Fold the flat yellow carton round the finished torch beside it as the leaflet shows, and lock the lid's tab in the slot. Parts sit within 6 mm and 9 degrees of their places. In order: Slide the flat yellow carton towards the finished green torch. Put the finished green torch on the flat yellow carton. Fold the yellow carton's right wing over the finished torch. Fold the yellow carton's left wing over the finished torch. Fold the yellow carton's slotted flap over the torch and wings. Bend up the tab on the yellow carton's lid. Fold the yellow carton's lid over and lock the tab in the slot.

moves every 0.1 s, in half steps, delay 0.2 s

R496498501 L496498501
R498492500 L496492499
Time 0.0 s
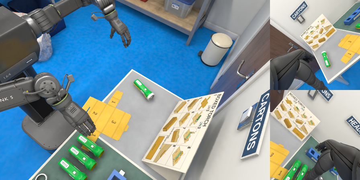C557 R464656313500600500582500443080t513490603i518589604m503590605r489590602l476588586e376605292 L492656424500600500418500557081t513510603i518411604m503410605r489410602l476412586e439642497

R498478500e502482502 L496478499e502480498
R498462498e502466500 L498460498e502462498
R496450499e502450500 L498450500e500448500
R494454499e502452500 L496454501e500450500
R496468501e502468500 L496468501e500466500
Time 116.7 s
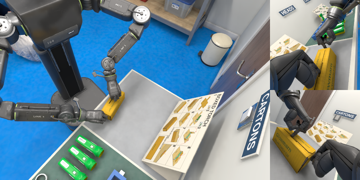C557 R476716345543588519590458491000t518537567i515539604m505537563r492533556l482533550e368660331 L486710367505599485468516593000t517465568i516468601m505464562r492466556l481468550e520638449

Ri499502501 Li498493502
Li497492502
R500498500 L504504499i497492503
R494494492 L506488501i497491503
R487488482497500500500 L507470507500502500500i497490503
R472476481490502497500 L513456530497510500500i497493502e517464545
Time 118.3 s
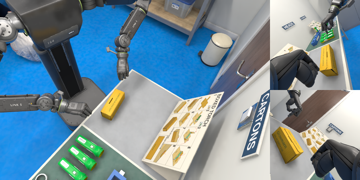C557 R459699341552585489585448501000t518537567i515540604m505537563r492533556l482533550e344661336 L495696393501598479496521598000t517463568i515461604m505464562r492466556l481468550e524628487

hold
hold
hold
R498500501
hold
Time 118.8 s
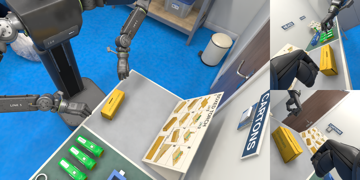C557 R460699340552584489585447501000t518537567i515540604m505537563r492533556l482533550e344661336 L495696393501598479497521598000t517463568i515461604m505464562r492466556l481468550e524628487

hold
hold
hold
hold
hold
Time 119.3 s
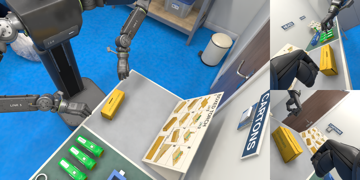C557 R460699340552584489585447501000t518537567i515540604m505537563r492533556l482533550e344661336 L495696393501598479497521598000t517463568i515461604m505464562r492466556l481468550e524628487

hold
hold
hold
hold
hold
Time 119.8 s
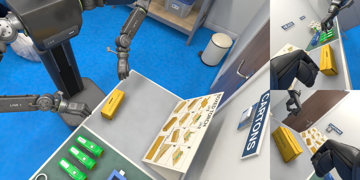C557 R460699340552584489585447501000t518537567i515540604m505537563r492533556l482533550e344661336 L495696393501598479497521598000t517463568i515461604m505464562r492466556l481468550e524628487

done
